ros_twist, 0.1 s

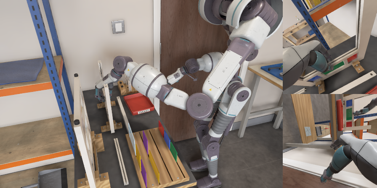R 299 -268 -20, 37 -63 -69, 86 52 -1, 119, tips 21 -14 152, 30 130 154, 6 130 154. L 735 54 121, -1 -14 -99, -100 -8 2, 13, tips 21 -45 155, 29 -79 156, 5 -77 156. Base. Camera 643 1110 774, -9 -85 -53, -99 13 -4

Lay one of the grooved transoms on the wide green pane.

right_twist: {linear: {x: 0.000, y: 0.000, z: 0.000}, angular: {x: 0.00, y: 0.00, z: 0.00}}
right_gripper: {position: 0.119}
right_thumb: {thumb_x: 0.000, thumb_y: 0.000, thumb_z: 0.000}
right_index: {index_x: 0.000, index_y: 0.000, index_z: 0.000}
right_middle: {middle_x: 0.000, middle_y: 0.000, middle_z: 0.000}
left_twist: {linear: {x: 0.000, y: 0.000, z: 0.000}, angular: {x: 0.00, y: 0.00, z: 0.00}}
left_gripper: {position: 0.000}
left_thumb: {thumb_x: 0.000, thumb_y: 0.000, thumb_z: 0.000}
left_index: {index_x: 0.000, index_y: 0.000, index_z: 0.000}
left_middle: {middle_x: 0.000, middle_y: 0.000, middle_z: 0.000}
cmd_vel: {linear: {x: 0.000, y: 0.000}, angular: {z: 0.00}}
